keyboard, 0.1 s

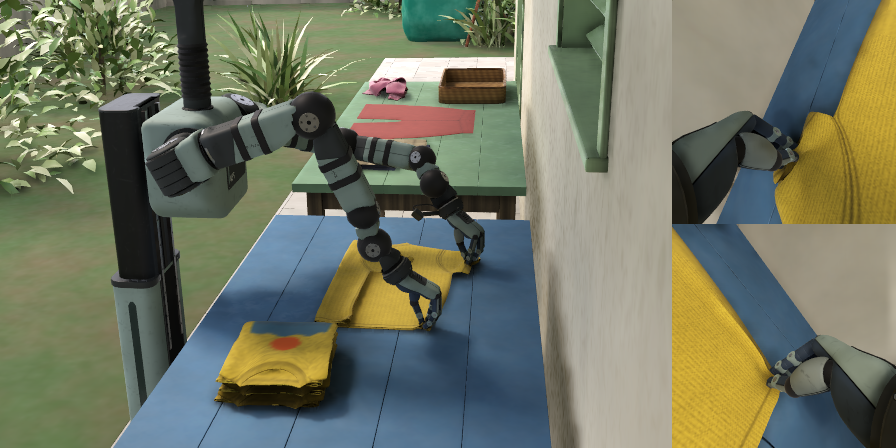R 158 824 1672, 4 100 -1, 99 -4 -15, 0, tips 13 30 105, 18 42 106, 4 42 107, -11 38 102. L 291 819 1985, 5 100 -2, -78 5 63, 0, tips 12 -34 105, 19 -42 105, 4 -40 105, -11 -38 102. Base. Camera 1640, -1 34 94, 100 4 0

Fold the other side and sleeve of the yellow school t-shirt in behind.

R> a2 r2 l1 L> a4 r7 w1 q1 l1
